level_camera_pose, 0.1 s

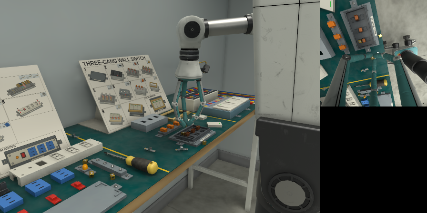R 88 274 780, 0 100 0, 16 0 -99, 6, tips 0 -10 199, 4 2 199, -11 8 199. Base. Camera 359, 0 27 96, 100 -1 0
R522568445500600500516500401006t500500500i500500500m500500500 B500500500

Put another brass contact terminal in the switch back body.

R528571455500600500498500400000t500505498i497498498m507494497
